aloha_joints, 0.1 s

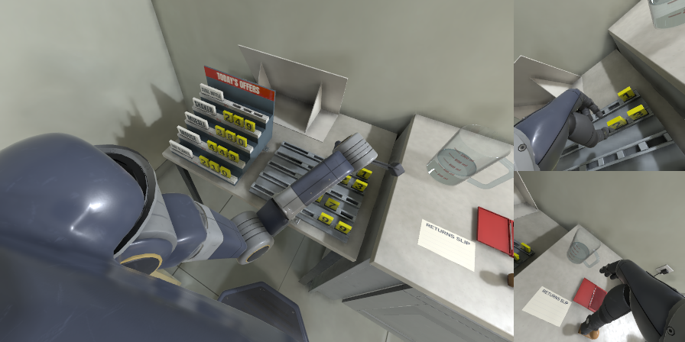R joints 60 69 -48 99 56 -97 17, 516 -339 1119, 0 0 -100, 100 0 0, 96, tips 15 -12 123, 21 106 124, 4 106 125, -13 107 122, -28 104 102. L joints -28 34 2 76 -21 -76 31, 583 13 897, 3 0 -100, -99 -10 -3, 11, tips 15 -29 125, 15 -65 126, 6 -44 74, -10 -40 66, -21 -39 59. Torso joints 621. Base. Head 32 56. Camera 94 36 1471, 48 30 -83, 53 -85 0
[-0.497, 0.590, 0.042, 1.329, -0.372, -1.332, 0.535, 0.12, 0.015, -0.029, 0.125, 0.015, -0.065, 0.126, 0.006, -0.044, 0.074, -0.010, -0.040, 0.066, -0.021, -0.039, 0.059, 1.040, 1.205, -0.839, 1.720, 0.975, -1.694, 0.296, 1.00, 0.015, -0.012, 0.123, 0.021, 0.106, 0.124, 0.004, 0.106, 0.125, -0.013, 0.107, 0.122, -0.028, 0.104, 0.102, 0.621, 0.000, 0.000, 0.000, 0.561, 0.970]

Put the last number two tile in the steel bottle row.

[-0.521, 0.583, 0.032, 1.247, -0.392, -1.257, 0.603, 0.12, 0.015, -0.028, 0.124, 0.015, -0.065, 0.126, 0.006, -0.044, 0.074, -0.010, -0.040, 0.065, -0.021, -0.039, 0.059, 1.040, 1.205, -0.839, 1.722, 0.975, -1.695, 0.298, 1.00, 0.015, -0.012, 0.123, 0.021, 0.106, 0.124, 0.004, 0.106, 0.125, -0.013, 0.107, 0.122, -0.028, 0.104, 0.102, 0.621, 0.000, 0.000, -0.001, 0.559, 0.970]
